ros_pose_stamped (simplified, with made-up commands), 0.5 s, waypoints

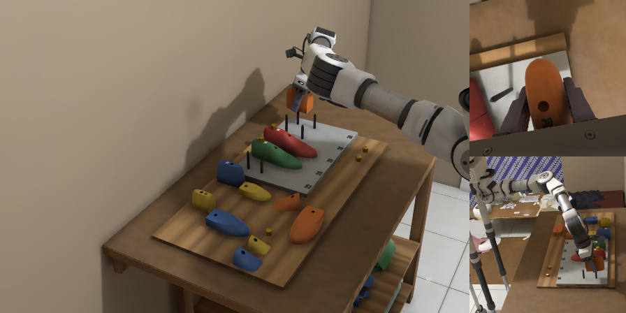R 794 -420 97, 30 -3 -95, -7 -100 1, 41. Base. Camera 199 1065 928, 41 -74 -54, -89 -46 -4
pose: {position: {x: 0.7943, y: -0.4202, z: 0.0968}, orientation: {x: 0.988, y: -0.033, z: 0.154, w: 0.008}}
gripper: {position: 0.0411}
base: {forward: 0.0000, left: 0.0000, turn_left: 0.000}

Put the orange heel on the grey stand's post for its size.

pose: {position: {x: 0.7946, y: -0.4200, z: 0.0445}, orientation: {x: 0.988, y: -0.033, z: 0.154, w: 0.008}}
gripper: {position: 0.0289}
base: {forward: -0.0002, left: 0.0000, turn_left: 0.000}
